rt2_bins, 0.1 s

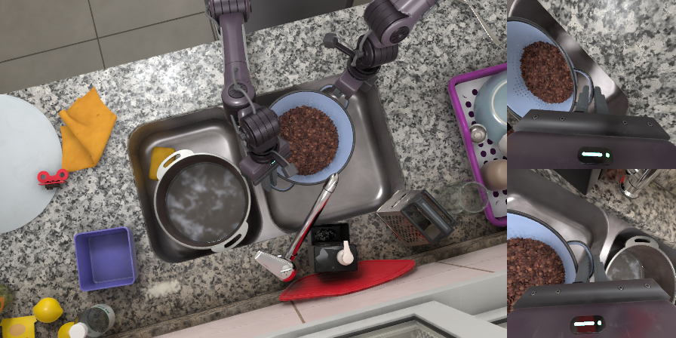R 691 -253 166, 49 0 -87, 44 -86 25, 8. L 520 -36 167, 11 -23 -97, -61 75 -25, 10. Camera 777 -325 1449, -10 3 -99, 25 97 1

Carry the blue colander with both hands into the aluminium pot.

0 128 121 139 124 126 130 255 126 120 139 121 122 130 254
